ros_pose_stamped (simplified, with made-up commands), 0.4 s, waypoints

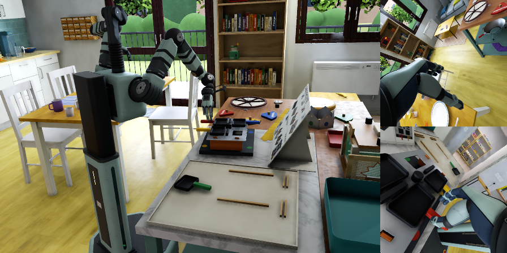R 367 -315 969, 4 -8 -100, -83 -56 1, 41, tips 12 13 104, 20 66 105, 5 67 105, -9 33 56. L 346 424 1200, 0 0 -100, -100 0 0, 81, tips 13 10 103, 18 -89 104, 3 -89 105, -11 -90 102. Base. Camera -741 -1392 1518, 62 70 -36, 73 -68 -5
right_pose: {position: {x: 0.3674, y: -0.3155, z: 0.9692}, orientation: {x: 0.882, y: -0.470, z: 0.036, w: 0.024}}
right_gripper: {position: 0.0414}
right_thumb: {thumb_x: 0.0121, thumb_y: 0.0126, thumb_z: 0.1041}
right_index: {index_x: 0.0196, index_y: 0.0663, index_z: 0.1054}
right_middle: {middle_x: 0.0053, middle_y: 0.0667, middle_z: 0.1051}
right_ring: {ring_x: -0.0087, ring_y: 0.0334, ring_z: 0.0557}
left_pose: {position: {x: 0.3462, y: 0.4240, z: 1.1999}, orientation: {x: 0.707, y: -0.707, z: 0.000, w: 0.001}}
left_gripper: {position: 0.0806}
left_thumb: {thumb_x: 0.0126, thumb_y: 0.0103, thumb_z: 0.1033}
left_index: {index_x: 0.0177, index_y: -0.0890, index_z: 0.1043}
left_middle: {middle_x: 0.0033, middle_y: -0.0895, middle_z: 0.1053}
left_ring: {ring_x: -0.0105, ring_y: -0.0901, ring_z: 0.1021}
base: {forward: 0.0000, left: 0.0000, turn_left: 0.000}

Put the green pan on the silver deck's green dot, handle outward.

right_pose: {position: {x: 0.2392, y: -0.4152, z: 0.9933}, orientation: {x: 0.857, y: -0.514, z: 0.026, w: 0.015}}
right_gripper: {position: 0.0416}
right_thumb: {thumb_x: 0.0121, thumb_y: 0.0126, thumb_z: 0.1045}
right_middle: {middle_x: 0.0052, middle_y: 0.0663, middle_z: 0.1051}
right_ring: {ring_x: -0.0088, ring_y: 0.0334, ring_z: 0.0558}
left_pose: {position: {x: 0.3455, y: 0.4232, z: 1.2005}, orientation: {x: 0.707, y: -0.707, z: 0.000, w: 0.000}}
base: {forward: -0.0001, left: 0.0000, turn_left: 0.000}
